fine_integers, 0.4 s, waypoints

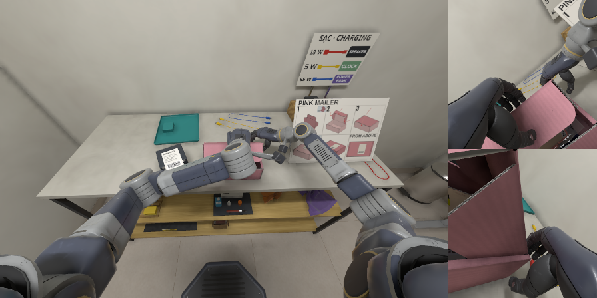R 630 -185 59, 20 24 -95, 60 74 31, 45, tips 15 17 124, 21 77 125, 4 77 125, -12 78 121, -28 80 109. L 505 -89 176, 37 -6 -93, -92 14 -38, 49, tips 15 -14 124, 21 -79 126, 4 -78 125, -13 -78 121, -27 -80 109. Base. Camera 113 -4 590, 69 -3 -73, -4 -100 0
62991,-18460,5933,10083,28260,4522,4487,1507,1697,12447,2061,7663,12547,430,7703,12541,-1211,7788,12118,-2764,8000,10886,50451,-8896,17590,-18601,21745,-4240,4914,1498,-1411,12404,2097,-7868,12555,443,-7782,12487,-1277,-7777,12140,-2738,-7985,10909,0,0,0

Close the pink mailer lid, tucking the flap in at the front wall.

62997,-18483,5832,10088,28269,4522,4520,1489,1675,12449,2058,7683,12549,433,7707,12537,-1214,7784,12122,-2757,8004,10883,52988,-8909,15035,-18945,22142,-3535,3220,1493,-2321,12305,2097,-7475,12454,443,-7687,12487,-1277,-7277,12140,-2738,-7485,10909,7,1,-2
